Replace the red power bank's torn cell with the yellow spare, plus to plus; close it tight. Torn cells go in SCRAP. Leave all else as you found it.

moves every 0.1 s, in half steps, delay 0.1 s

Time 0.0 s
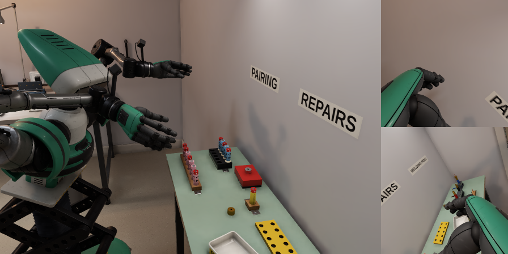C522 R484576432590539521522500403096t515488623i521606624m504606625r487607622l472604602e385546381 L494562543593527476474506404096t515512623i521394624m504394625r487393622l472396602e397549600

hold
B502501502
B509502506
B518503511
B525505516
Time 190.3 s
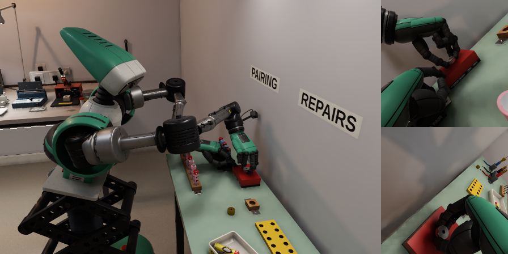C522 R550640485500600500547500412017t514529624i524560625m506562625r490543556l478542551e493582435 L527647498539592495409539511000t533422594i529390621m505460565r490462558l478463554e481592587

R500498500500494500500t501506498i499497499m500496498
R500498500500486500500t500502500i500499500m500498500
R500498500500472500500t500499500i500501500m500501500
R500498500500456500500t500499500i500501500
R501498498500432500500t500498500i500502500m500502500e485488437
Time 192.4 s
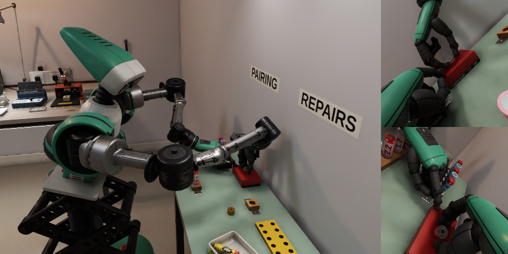C522 R550638485500600501471499596030t515525624i523569625m506570626r490540565l479539559e491596418 L527647498539592495409539511000t533422594i529390621m505460565r490462558l478463554e481592587

Li499507502
R501500498
hold
Rm500498500
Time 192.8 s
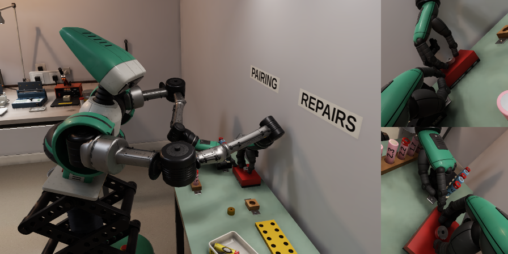C522 R550638485500600501464499593030t515525624i523569625m506570626r490540566l479539559e491597420 L527647498539592495409539511000t533422594i529390621m505460565r490462558l478463554e481592587

Rt500504500i500496500m500494500
R502500501498502499500
Rt500504500i500496500m500494499
R499500502500502500500t500504500i500496500m500494499
R500500500500504500500t500499500i500496500m500497500
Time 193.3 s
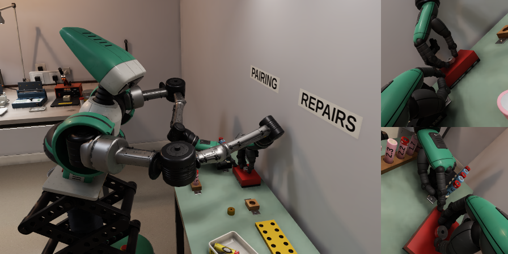C522 R550638485500600500465500594022t515528624i523565625m506564626r490540566l479539559e491596420 L527647498539592495409539511000t533422594i529390621m505460565r490462558l478463554e481592587

R500500500500504500500i500496500m500501500
R500500500500506500500i500495500m500501500
R503502499500512500500i500495500 Li500507503
R503502499500542500500i500495500
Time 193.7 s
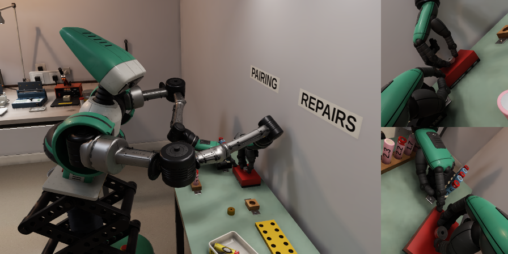C522 R550638485500600500468500595020t514527624i523561625m506563626r490540566l479539559e491597419 L527647498539592495409539511000t533422594i529390621m505460565r490462558l478463554e481592587

R502504501498582499500t501505499i500498499m500497499e468492426
R503504499499600497500t501510498i499497498m500495498r500500498l500500498
R503502499501600498500t502515496i498494497m500493497r500500497
R504502500501598498500l500500497e471466455 Li499507502
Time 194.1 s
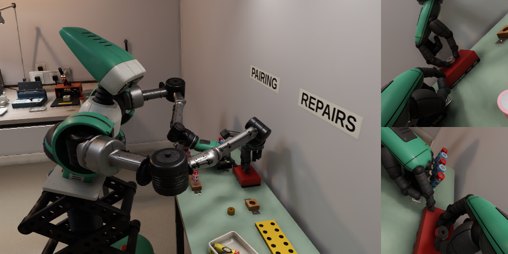C522 R550638485500600499518501598018t515528624i524560625m506563625r490540566l479539559e485595407 L527647498539592495409539511000t533422594i529390622m505460565r490462558l478463554e481592587

R504502500501594498500t501512497r500500497
R503502499501594498500i499493498r500500497l501501498
R503504499501596498500l501501498e506488511
R504502500499600497500r500500497l501501498
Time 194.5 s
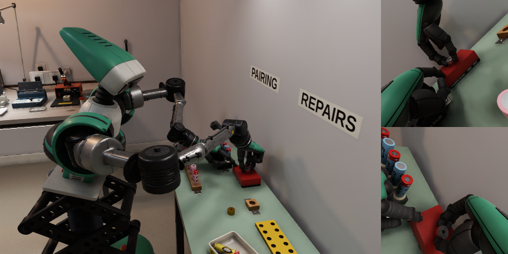C522 R550639485499600500577501563017t515529624i524560625m507562625r490540562l479539556e481588401 L527647498539592495409539511000t533422594i529390621m505460565r490462558l478463554e481592587

R504502500499604497500
R504500500499608497500r500500497l500500498
R503500499499610497500e536486580 Li499508502
R501500498499612497500r499501498l500500498e533480592
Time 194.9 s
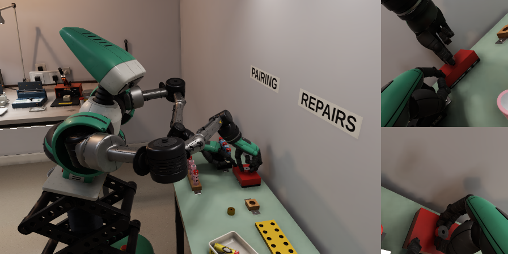C522 R550639486500600500600500492017t514529624i524559625m507562625r491540559l479540554e487586410 L527647498539592495409539511000t533422594i529390621m505460565r490462558l478463554e481592587

R500500500499612497500
R500500500499606497500e524500599
R500500500500572500500t502513497r500501499l500501499 Li499508503
hold
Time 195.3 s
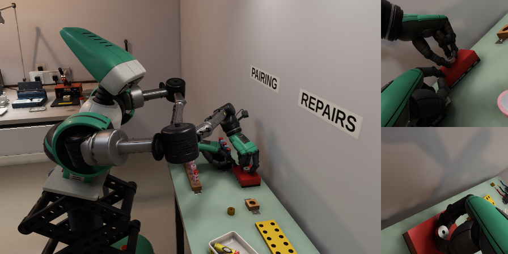C522 R550639485501600500562500421016t514529624i524559625m507562625r490541557l479540552e493584430 L527647498539592495409539511000t533422594i529390621m505460565r490462558l478463554e481592587

R497500501500506500500t503509498i499496498m499495498r500501499 Li499508503
Rt503508498r500502499
hold
hold
